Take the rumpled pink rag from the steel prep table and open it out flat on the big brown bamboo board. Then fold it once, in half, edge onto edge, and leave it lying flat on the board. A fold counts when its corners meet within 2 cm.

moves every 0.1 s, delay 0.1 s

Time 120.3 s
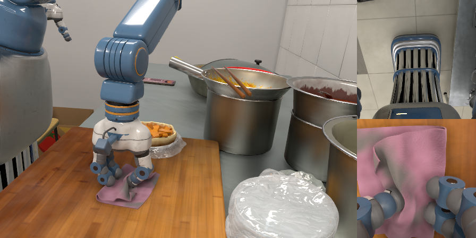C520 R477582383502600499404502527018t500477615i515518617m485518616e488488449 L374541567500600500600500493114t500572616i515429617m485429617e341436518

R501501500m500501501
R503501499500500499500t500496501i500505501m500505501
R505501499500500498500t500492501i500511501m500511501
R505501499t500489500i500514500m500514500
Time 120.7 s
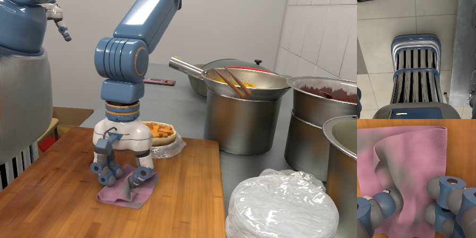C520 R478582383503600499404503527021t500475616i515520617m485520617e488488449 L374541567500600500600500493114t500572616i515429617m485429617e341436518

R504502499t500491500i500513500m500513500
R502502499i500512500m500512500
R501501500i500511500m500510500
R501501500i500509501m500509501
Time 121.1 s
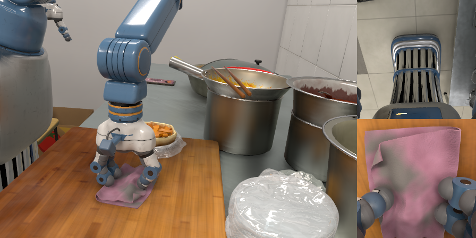C520 R479582383504600499404504527042t500466616i515531616m485531616e488488449 L374541567500600500600500493114t500572616i515429617m485429617e341436518

Ri500507501
Rt500501500i500504501m500504501
Rt500504499i500498500m500498500
R500500500t500508497i500494499m500494499
R500493500t500510496i500491498m500491498e500499502
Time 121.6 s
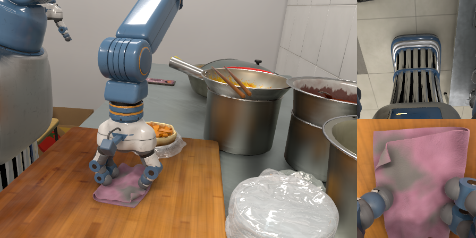C520 R480582383504600499404504527046t500466616i515535617m485536617e488488449 L374541567500600500600500493114t500572616i515429617m485429617e341436518

R499485499500501501500t500508498i500492499m500492499
R498479496498503502500t500494502i500501501m500501501
R496477491495506503500i500504502
R495480487493508504500
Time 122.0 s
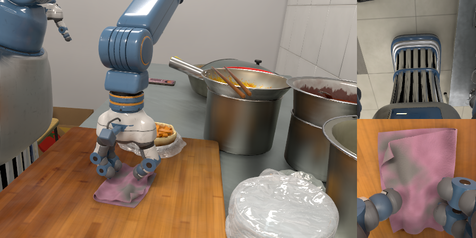C520 R479576382502600498404503529032t500474613i515528616m485529616e488485450 L374541567500600500600500493114t500572616i515429617m485429617e341436518

R497490490495506503500
hold
hold
R499502499501503500500t500501500i500498500m500499500
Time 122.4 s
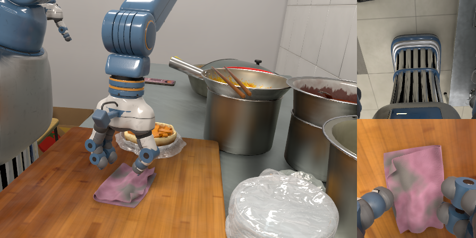C520 R478571378498600491407502537044t500466616i515533617m485532617e488483452 L374541567500600500600500493114t500572616i515429617m485429617e341436518

R499504499502505499500t500507500i500493500m500494500
R499505499502506499500t500512500i500488500m500489500
R499505498502506499500t500512500i500488500m500489500
R499505499502506499500m500491500
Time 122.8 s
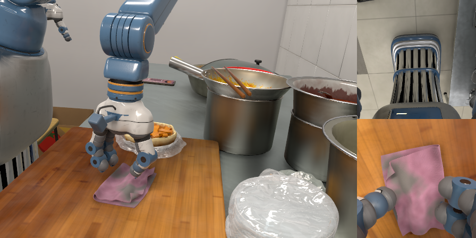C520 R478572378498600493410501543035t500471616i515528618m485528617e487484451 L374541566500600500600500493114t500572616i515429617m485429617e341436518

R499505499501506499500t500504498i500496498m500497499
R499506498501506499500t500502500i500497500m500498500
R499505498502506499500t500501500i500498500
R499505499502506499500t500506498i500494498m500495498
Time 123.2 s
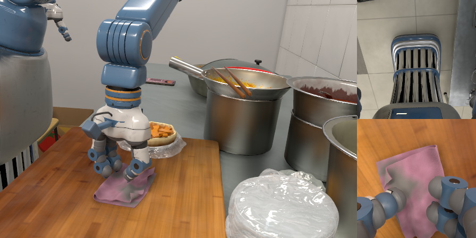C520 R477575377499600495414502551019t500479615i515520617m485521617e487486448 L374541567500600500600500493114t500572616i515429617m485429617e341436518

R499505499502506499500t500501500i500498500m500499500
R499505499502506499500t500501499i500498499m500498499
R499504499502506499500t500505498i500495498m500495498
R499503499t500499501i500500501m500501501
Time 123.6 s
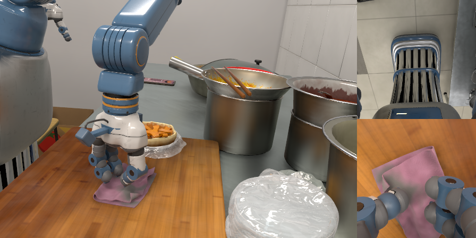C520 R477577377500600499419501559015t500481615i515517617m485519616e487487445 L374541567500600500600500493114t500572616i515429617m485429617e341436518

R499501499t500503499i500497499m500498499
Rt500506497i500494497m500495498
Rt500498501i500501500m500501501
R500500500t500501500i500499500m500499500
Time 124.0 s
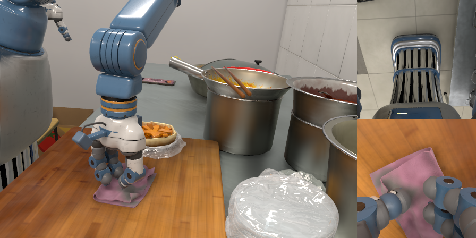C520 R477578376501600500421501561009t500484614i515514616m485517616e487488444 L374541567500600500600500493114t500572616i515429617m485429617e341436518

R500503500t500495503i500505502m500502502
R500505500i500504502
R500506500
R500506500
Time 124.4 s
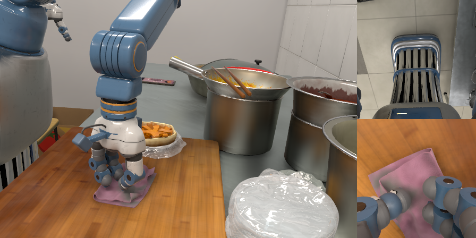C520 R477579376501600500421501561012t500482615i515516616m485517617e487488444 L374541567500600500600500493114t500572616i515429617m485429617e341436518

R500506500
R500505500
R500503500
hold
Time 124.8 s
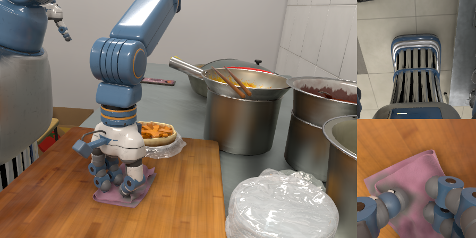C520 R477582376501600500421501561014t500481616i515517617m485518617e487490444 L374541567500600500600500493114t500572616i515429617m485429617e341436518

R500501500
hold
R500501500500500499500t500497500i500503500m500503500
R501501499499500498500t500490500i500510500m500509500
R502501498498500498500t500482499i500518499m500514500
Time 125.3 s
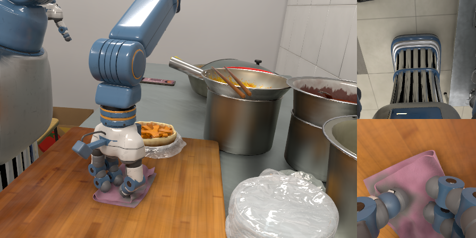C520 R477582376502600499421502561015t500480616i515518617m485518617e487490443 L374541567500600500600500493114t500572616i515429617m485429617e341436518

R502501498t500475499i500525499m500520500
R502501499i500524498m500521500
R502501498t500491500i500520498m500519500
R502501498t500500501i500514498m500516499
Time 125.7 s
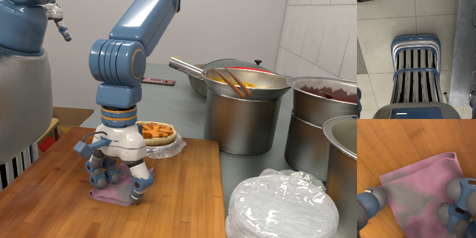C520 R478582376503600498421504561056t500458615i515539616m485534616e487490444 L374541567500600500600500493114t500572616i515429617m485429617e341436518

R502502498t500501501i500506500m500506500
R502502498t500507499i500492501m500493500
R502501498t500502500i500497502m500499501
R503501498500500500500t500502500i500494502m500496501
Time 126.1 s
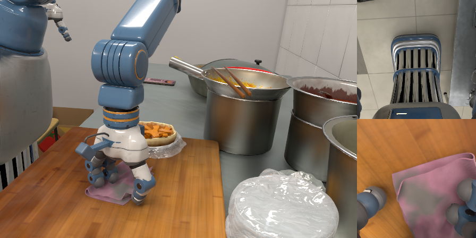C520 R479582375503600498421504561059t500461615i515545616m485540616e487490443 L374541567500600500600500493114t500572616i515429617m485429617e341436518

R503501497i500495501m500499501
R503502497500500500500i500495501m500498501
R503502498i500495501
R503502498500500500500t500504499i500497500m500497500
